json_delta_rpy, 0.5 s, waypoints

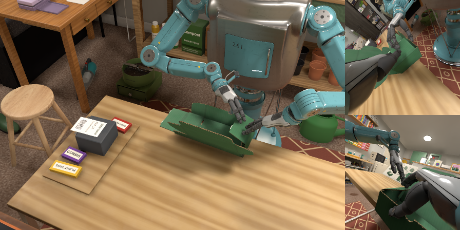R 413 58 799, 31 62 -72, 76 30 58, 75, tips 15 2 125, 21 92 125, 4 92 125. L 495 198 814, 2 14 -99, 3 99 14, 27, tips 55 -104 74, 27 -143 97, 4 -149 108. Base. Camera 1398 247 1728, -66 -32 -68, -42 91 -2

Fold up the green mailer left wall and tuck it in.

{"right": {"position": {"x": 0.0, "y": 0.1, "z": -0.5}, "rotation": {"roll": -0.1, "pitch": 0.1, "yaw": -0.1}, "thumb": {"thumb_x": 0.0, "thumb_y": 0.1, "thumb_z": 0.0}, "index": {"index_x": 0.0, "index_y": 0.3, "index_z": 0.5}, "middle": {"middle_x": -0.4, "middle_y": -0.3, "middle_z": 0.7}}, "left": {"position": {"x": 14.1, "y": 66.6, "z": -50.0}, "rotation": {"roll": -16.8, "pitch": -6.4, "yaw": -1.9}, "grip": 0.29, "thumb": {"thumb_x": 0.7, "thumb_y": -0.1, "thumb_z": 0.6}, "index": {"index_x": -0.3, "index_y": 0.4, "index_z": 0.4}, "middle": {"middle_x": 0.0, "middle_y": -4.7, "middle_z": -5.7}}, "base": {"forward": 0.1, "left": -0.5, "turn_left": 0.0}}
